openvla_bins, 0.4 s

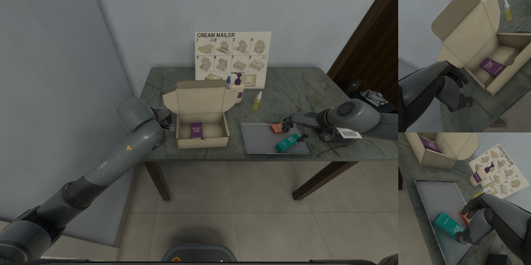R 381 7 652, 10 60 80, -52 -65 55, 46, tips 17 15 124, 26 78 125, 6 78 124, -15 79 121. L -128 -9 613, -1 60 80, -15 79 -59, 35, tips 17 -21 123, 26 -72 124, 6 -73 125, -15 -73 121. Base. Head 0 50. Camera 1332, 0 -64 -76

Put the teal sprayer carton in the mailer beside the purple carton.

130 129 128 128 128 128 125 128 128 128 128 128 128 128 128 128 128 128 128 128 128 128 128 128 128 94 128 128 128 128 128 128 128 128 128 128 128 128 128 128 128 128 128
